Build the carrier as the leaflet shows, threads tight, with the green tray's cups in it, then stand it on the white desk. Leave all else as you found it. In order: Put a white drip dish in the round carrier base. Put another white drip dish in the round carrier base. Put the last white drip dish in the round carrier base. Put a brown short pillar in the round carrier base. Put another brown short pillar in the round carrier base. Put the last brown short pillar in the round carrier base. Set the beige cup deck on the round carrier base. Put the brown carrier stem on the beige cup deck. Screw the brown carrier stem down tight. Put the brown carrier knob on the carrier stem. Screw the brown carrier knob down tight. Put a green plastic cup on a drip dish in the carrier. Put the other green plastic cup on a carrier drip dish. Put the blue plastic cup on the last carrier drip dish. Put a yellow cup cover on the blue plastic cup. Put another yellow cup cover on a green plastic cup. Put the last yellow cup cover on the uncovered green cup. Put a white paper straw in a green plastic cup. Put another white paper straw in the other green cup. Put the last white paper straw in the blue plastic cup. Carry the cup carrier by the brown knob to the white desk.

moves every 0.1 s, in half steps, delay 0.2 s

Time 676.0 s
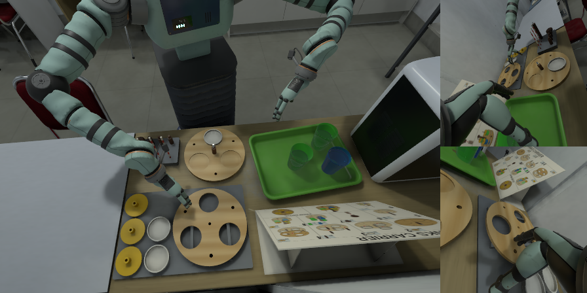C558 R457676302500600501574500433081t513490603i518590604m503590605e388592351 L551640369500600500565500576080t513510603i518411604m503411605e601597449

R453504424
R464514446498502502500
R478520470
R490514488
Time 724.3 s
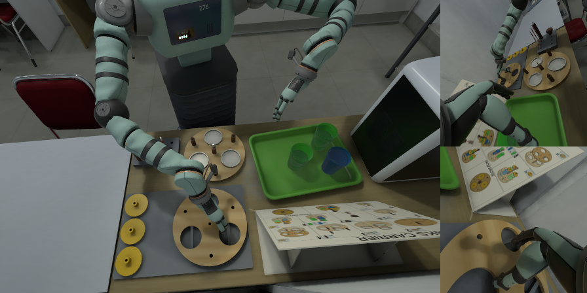C558 R492679288500600499556499417067t513499605i520580605m506579605e419617348 L551640369500600500565500576080t513510603i518411604m503411605e603600448

hold
R497514504
R497528504502498500500t500501500i500497500m500497500
R497522504t500504500i500495500m500495500
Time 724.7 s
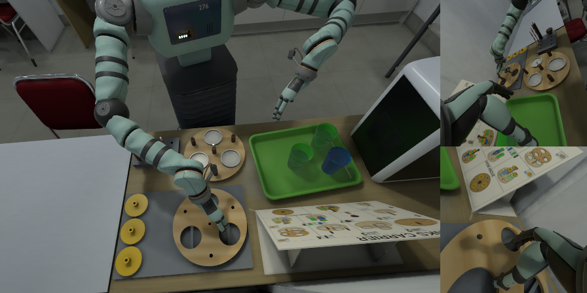C558 R492679288500600500556500417067t513499605i520580605m506579605e419617349 L551640369500600500565500576080t513510603i518411604m503411605e603600448

R499508504500500500500i500495500
R498502502t500503500m499500500
R498502502t500502500m499498500
R497506504t500511500i499494500m499493499
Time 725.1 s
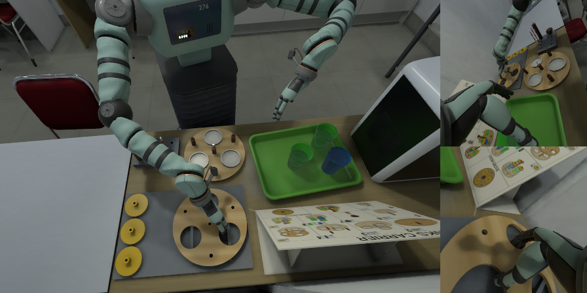C558 R492684288500600500557500418060t513503605i520575605m506576605e421619349 L551640369500600500565500576080t513510603i518411604m503411605e603600448

R497510504t501521499i499490500m500488499
R498506502t501520499i499490500m500489499
Rt500502500i500497500m500498500
Rt500512498i500489499m500496499
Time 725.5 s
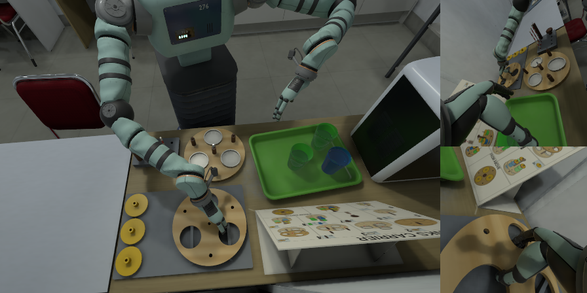C558 R492685289500600500557500418052t513508605i520571605m505574605e421619350 L551640369500600500565500576080t513510603i518411604m503411605e603600448

Rt501526493i499482497m500490497
Rt502531491i499482497m499486497
R498494502t503534488i498477495m499484496
Ri498477495m499485497
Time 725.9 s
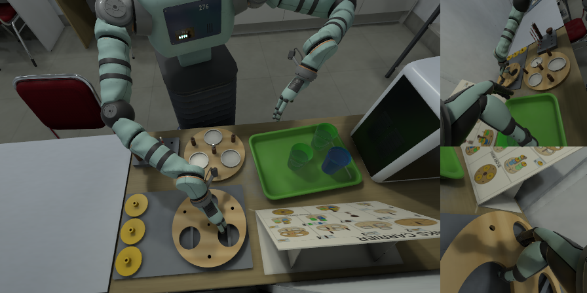C558 R492686288500600500556501417038t512515604i520567605m506565604e422620350 L551640369500600500565500576080t513510603i518411604m503411605e603600448

Rt502521494i499479496m500489498
Rt502518496i499482497m500492499
R497494504498500502500
R499480506485500504500t503525493i498482497m499491498
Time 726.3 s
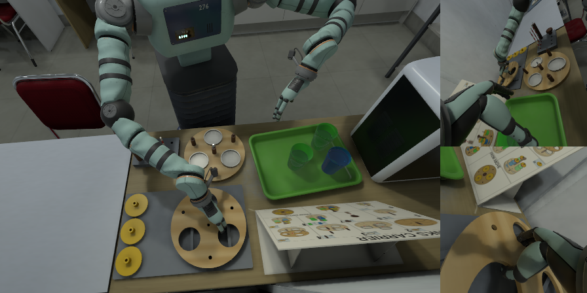C558 R492686288500600500556500417032t512518603i520564604m506561604e421620350 L551640369500600500565500576080t513510603i518411604m503411605e603600448

R499462508475500506500t504528491i498480496m499489497
R497444510479500507500t503525493i498482497m499491497
R496432516489500504500t504527492i498480496m499489497
R488424539t504530490i498478495m499488496
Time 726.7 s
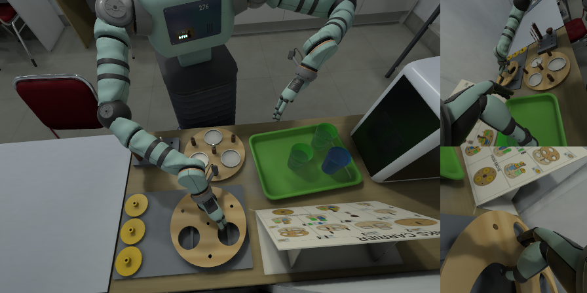C558 R492680289497599488557492418032t513518603i520564604m506561604e417619349 L551640369500600500565500576080t513510603i518411604m503411605e603600448

R482424564
R483438586e452484499
R491456600t503530490e464492500
R498468605e479504505
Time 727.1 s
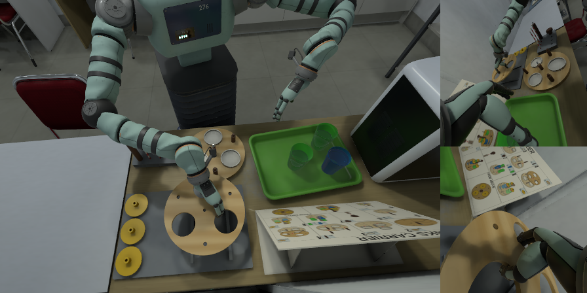C558 R489665299496599485556490418031t513518603i519564604m506560604e406615349 L551640369500600500565500576080t513510603i518411604m503411605e603600448

R502478608e491512507
R505484610502498500500e501516508
R505488612e511522508
R507494612e521528509
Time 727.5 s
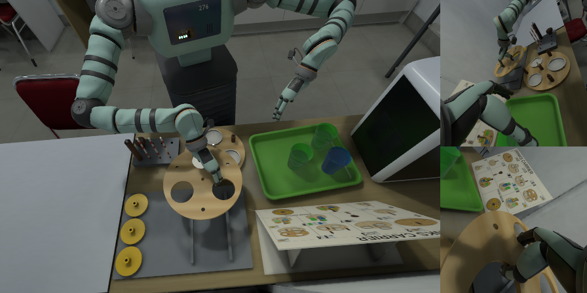C558 R489659322496599484557489418031t513518603i519564604m506560604e402617350 L551640369500600500565500576080t513510603i518411604m503411605e603600448

R509500611
R516510608
R522520596
R518532569502500502500
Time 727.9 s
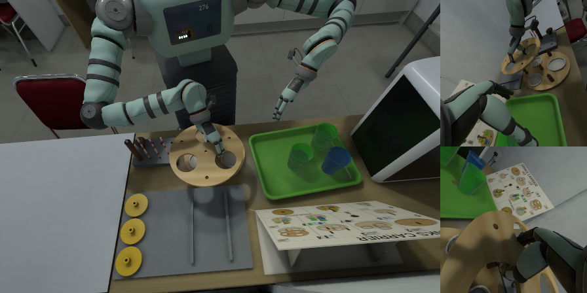C558 R491658346497599484557489419031t513518603i519564604m506560604e408626354 L551640369500600500565500576080t513510603i518411604m503411605e603600448

R510534540
R504520517e509510505
R497506506e504498499
Re502496498
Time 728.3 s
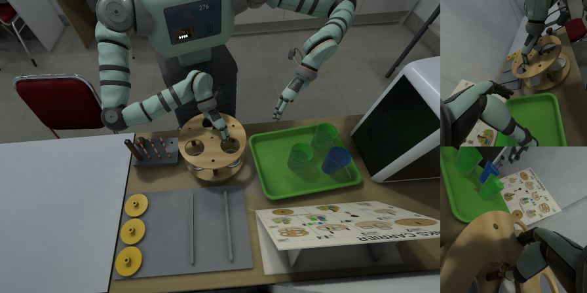C558 R495665359496599485557490418031t513518603i519564604m506560604e414633358 L551640369500600500565500576080t513510603i518411604m503411605e603600448

hold
R498498502
R498512500
R498526500
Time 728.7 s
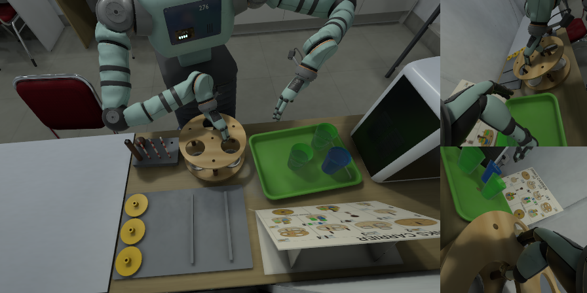C558 R495666359496599485557490418031t513518603i519564604m506560604e414632358 L551640369500600500565500576080t513510603i518411604m503411605e603600448

R498528500502500498500
R498526500
R498520502
R498514502
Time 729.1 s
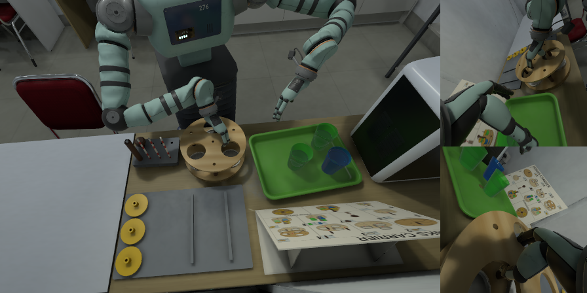C558 R495673358497599487557491418031t513518603i519564604m506560604e412634359 L551640369500600500565500576080t513510603i518411604m503411605e603600448

hold
hold
hold
R498500502
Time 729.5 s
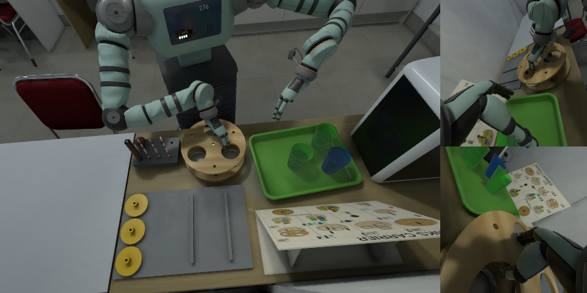C558 R495675358497599486557491418031t513518603i519564604m506560604e412634359 L551640369500600500565500576080t513510603i518411604m503411605e603600448

R498504502
R498506502
R498508502
R498512502e503496496
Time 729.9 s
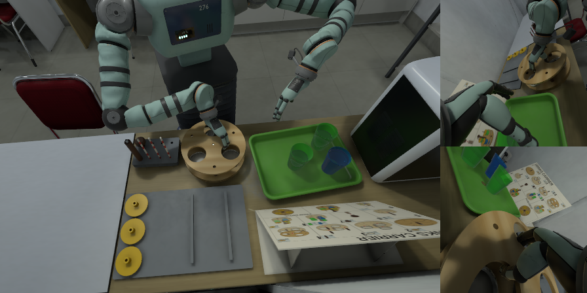C558 R495677358497599487557491418031t513518603i519564604m506560604e412635360 L551640369500600500565500576080t513510603i518411604m503411605e603600448

R498514502
R498508502
hold
Rt502530490i499478495m498488496
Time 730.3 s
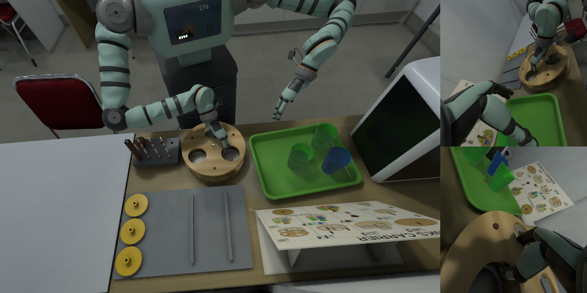C558 R495680358497599486557491418031t513518603i519564604m506560604e412635359 L551640369500600500565500576080t513510603i518411604m503411605e603600448

hold
R498500500t501523494i499483497m499491497
R498498500t501508499i500494500m500497500
Rt501500500i499500500m501500500
Rt501500500i500501500m500501500
Rt501500500i500501500m500501500
R498496502t500499500i500501500m500502500
Rt500495500i500505500m500507500
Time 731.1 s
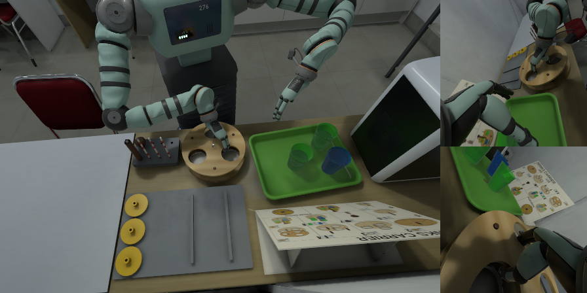C558 R495680358497599487557491418038t513515603i519568605m506562604e412635359 L551640369500600500565500576080t513510603i518411604m503411605e603600448

Rt500487501i500512500m500515500
Rt500484501i500514500m499516501
Rt500489501i500507501m499510501
Ri500501500
hold
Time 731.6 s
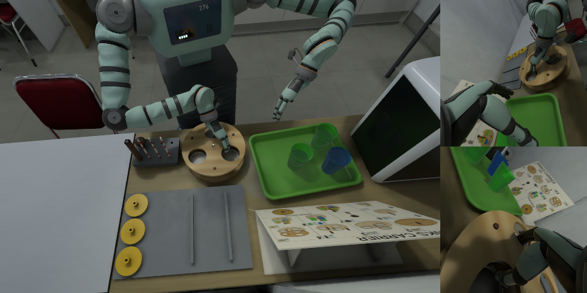C558 R495680358497599486557491418065t513501604i520581605m506578605e412635359 L551640369500600500565500576080t513510603i518411604m503411605e603600448

hold
hold
R500494502e494510515 L498498502
R500486502e489522533
R498480502e488520541 L498498502e494498501
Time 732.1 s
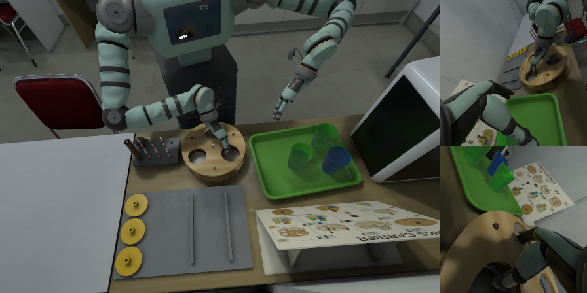C558 R495680358497599486557491418068t513499605i519580605m505579605e412635359 L551640369500600500565500576080t513510603i518411604m503411605e603600448

R498474502e489512545 Le492496501
R498470502498500500500e491502545 Le491492503
R498466502e493494545 L498500502e490490502
R498464502e495490546 Le487488504
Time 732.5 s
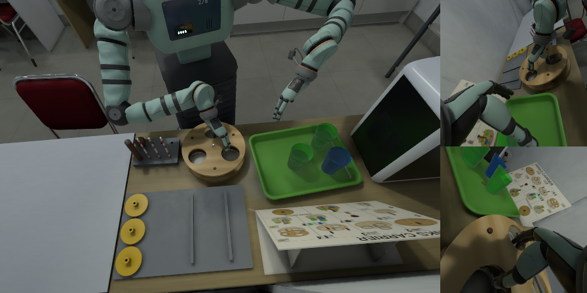C558 R495674358497599486557491418068t513499605i519580605m505580605e409639371 L551640369500600500565500576080t513510603i518411604m503411605e602598449

R498462502e497484546 Le487488504
R498460502e499482544 Le485486504
R498458502e501480545 Le485486504
R500458502e503480545 Le485486504
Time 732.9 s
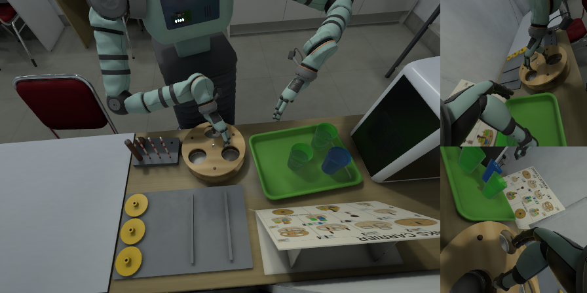C558 R495665358497599486557491418068t513499605i519580605m505580605e409635381 L551641369500600500565500576080t513510603i518411604m503411605e599595450

R500460500e506478543 Le485484504
R498462500e506478541 Le487484504
R498466502e506482539 L498496502e488486502
R498470502e508488540 Le490488502
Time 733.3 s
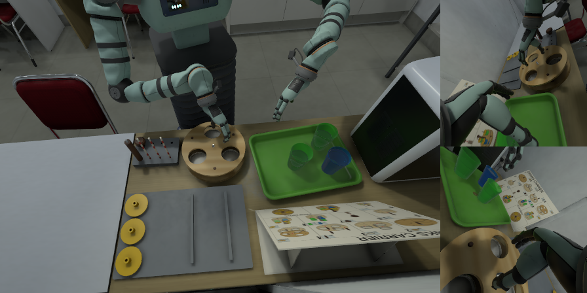C558 R495657358497599486557491418068t513499605i519580605m505580605e410631391 L551641369500600500565500576080t513510603i518411604m503411605e596591451

R498476502e510492540 Le492490501
R498482502e510496538 Le494492501
R498486502e512502538 L498496502
Re513508534
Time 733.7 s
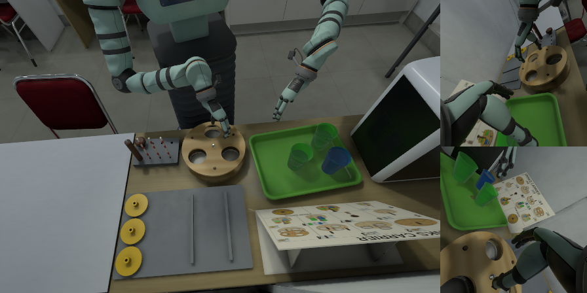C558 R495652358497599486557491418068t513499605i519580605m505580605e412629397 L551641369500600500565500576080t513510603i518411604m503411605e594589452

hold
R498498502500500500500
R498496500
hold
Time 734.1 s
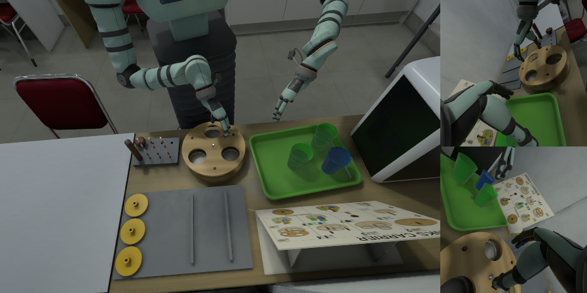C558 R495652359497599486557491418068t513499605i519580605m505580605e414630404 L551641369500600500565500576080t513510603i518411604m503411605e594589452

R494496501t500502500i501497500m500498500
R474494498t500507500i501491500m500492500e473496492
R449490492500498500500t500511500i500487500m500488500e449494490
R421488488500496498500t499511500i500487500m500488500e426492497
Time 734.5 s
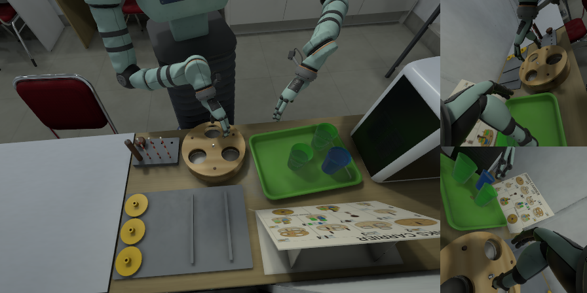C558 R494651358497599486557491418066t513500605i520578605m505578605e414630404 L551641369500600500565500576080t513510603i518411604m503411605e594589452

R401486487502496498500t499511500i500495500m500489500e407488500
R391484483504496501500t500509500i500495500m500495500e399478499
R391486483504494501500t500503500m500497500e397466500
R391486483504494499500i500499500e392454502
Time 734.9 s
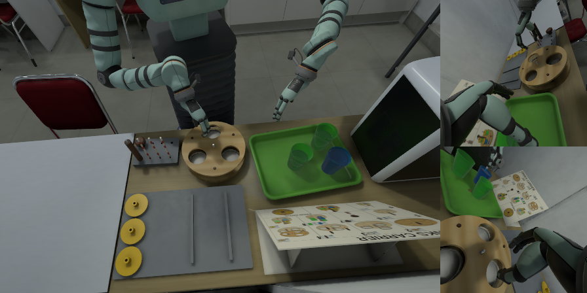C558 R476649355498599487559491420039t512513605i520565605m505564605e398628403 L551641369500600500565500576080t513510603i518411604m503411605e594589452

R391486483506494499500t500506499i500497500m500495499
R391486483506492501500t500501500i500499500m500499500
R391486483506492501500t500506499i500497500m500497499
R391486483506492499500t500499500i500501500m500502500
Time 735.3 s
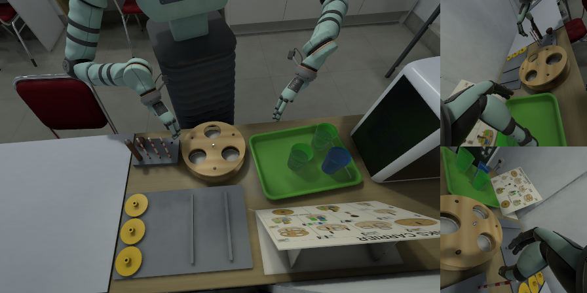C558 R449646351499600491564494424030t513518604i520561605m505560605e368614404 L551640369500600500565500576080t513510603i518411604m503411605e594589452

R393486486506490499500i500501500
R397486488508490499500i500501500
R407486488508490499500
R433498490506492501500
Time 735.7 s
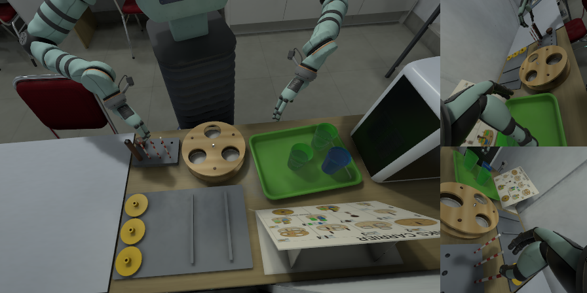C558 R426644348500600496570497428032t513518604i520562605m505562605e349592407 L550640369500600500565500576080t513510603i518411604m503411605e594589452

R460510494504496501500
R482510499
hold
L500496502
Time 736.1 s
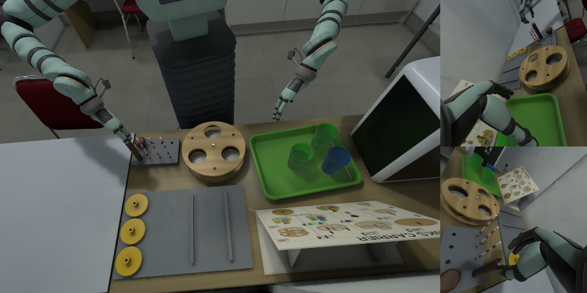C558 R415645347501600500572499431032t513517604i520562605m505562605e344582408 L550641369500600500565500576080t513510603i518411604m503411605e594589452

hold
R500498502
hold
R500504502
R501520504
R501532504
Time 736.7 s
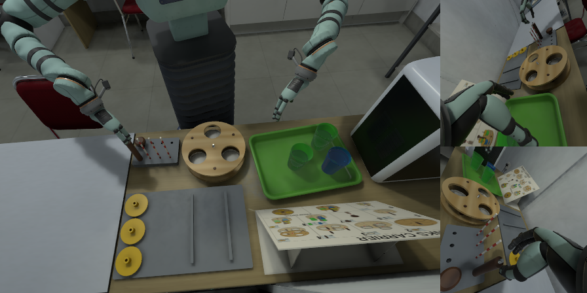C558 R415645347500600500572500431032t513517604i520562605m505562605e344582408 L550640369500600500565500576080t513510603i518411604m503411605e594589452

R502538502
R502538502
R500534502
R500526502t500505500i500495500m500496500
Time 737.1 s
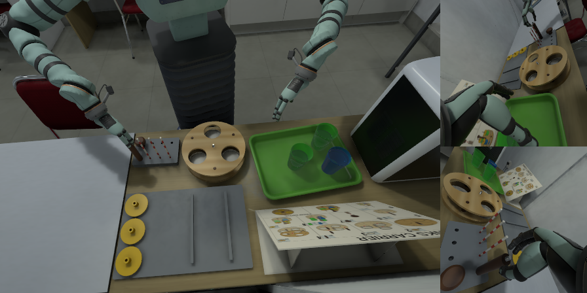C558 R415653347500600500572500431032t513517604i520562605m505562605e346588409 L550640369500600500565500576080t513510603i518411604m503411605e594589452

R500512502
Rt500505500i500495500m500496500
R500498502t500504500i500495500m500496500
Rt500504500i500495500m500496500
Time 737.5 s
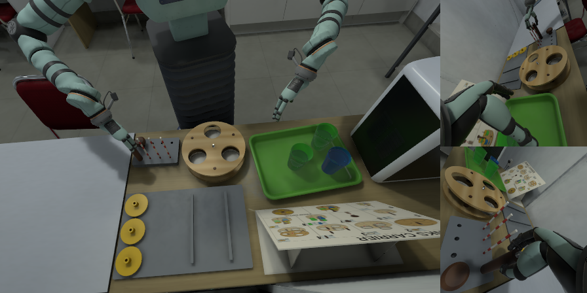C558 R415658347500600500572500431024t513521604i520558605m505558605e347591410 L550640369500600500565500576080t513510603i518411604m503411605e594589452

Rt500504500i500495500m500496500
Rt500499500i500499500m500496500
Ri500501500m500495500
Rt500505499i499498500m500499500
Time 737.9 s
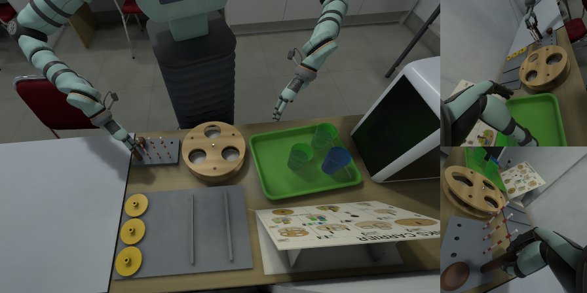C558 R415658347500600500572500431017t513524605i520553606m505554605e347591410 L550640369500600500565500576080t513510603i518411604m503411605e594589452

Rt501512497i499494499m500498499
Rt501512497
Rt501511497i499494498m500496498
R500484502t501511497
